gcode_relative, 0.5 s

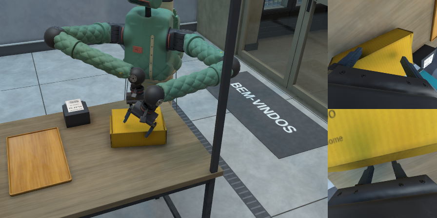R 747 133 45, 18 7 -98, 35 -94 0, 50. L 924 179 103, -7 -41 -91, -16 -89 42, 110. Base. Camera 2167 573 1036, -82 -18 -54, -22 97 2

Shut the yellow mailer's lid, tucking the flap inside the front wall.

T1 G91 G1 X14.1 Y5.9 Z42.3 A0.0 B0.0 C0.0 S50.4
